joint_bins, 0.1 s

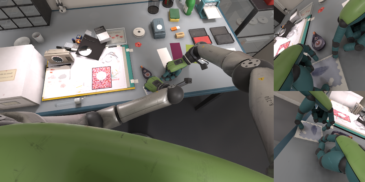R joints 67 7 -127 28 -16 77 73, 508 -80 -14, -34 6 -94, -31 93 17, 0, tips 32 78 94, 29 110 121, 6 40 64, -10 38 59, -22 37 55. L joints 16 -1 -57 89 -29 -106 95, 427 -3 6, 5 5 -100, -69 -72 -7, 41, tips 15 -8 117, 15 -85 118, 7 -44 74, -10 -40 66, -22 -39 59. Camera 107 14 681, 39 9 -92, 23 -97 0

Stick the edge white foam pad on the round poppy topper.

128 128 128 128 128 128 128 0 128 128 128 128 128 128 128 128 128 128 128 128 128 128 128 128 129 128 128 128 128 128 110 128 128 128 128 128 128 128 128 128 128 128 128 128 128 128
